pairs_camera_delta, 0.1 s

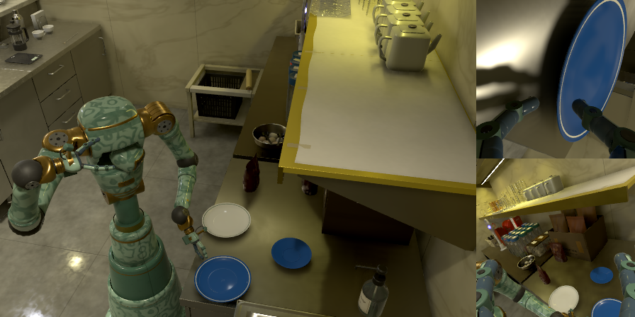R -330 -12 1009, 82 -28 50, 53 70 -48, 83, tips 0 -50 96, 0 49 97. L -126 358 1499, 50 86 -6, 44 -31 -84, 24, tips 0 18 97, 0 -17 97. Camera 1201, 0 -81 -59

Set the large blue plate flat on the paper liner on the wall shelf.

R: position x=+0 y=+0 z=+0 rotation rx=-0.1 ry=+0.0 rz=+0.0 | L: position x=+11 y=+11 z=-10 rotation rx=+0.4 ry=-0.3 rz=+0.4 grip=+1 thumb thumb_x=+0 thumb_y=+0 thumb_z=-1 index index_x=+0 index_y=+0 index_z=+0
